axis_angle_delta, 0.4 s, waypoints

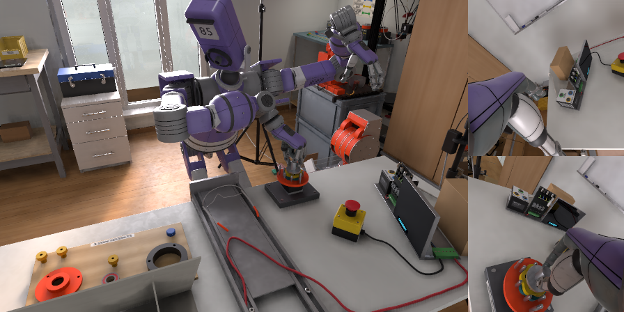R 448 82 126, 5 3 -100, 80 60 6, 6, tips 15 33 124, 16 62 126, 7 45 63, -10 43 56. L 380 372 335, 0 0 -100, -94 -34 0, 96, tips 15 12 123, 21 -106 124, 4 -106 125, -13 -107 122. Base. Camera 1212 -469 688, -79 35 -50, 41 91 -1

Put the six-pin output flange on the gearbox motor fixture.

right position: 0.0 0.0 -0.5; gripper: 0.0; thumb: 0.1 1.2 -0.4; index: 0.2 -1.1 -0.3; middle: 0.0 0.0 0.0; ring: 0.0 -0.1 0.1
left position: 0.0 0.0 0.0
base: 0.0 0.0 0.0
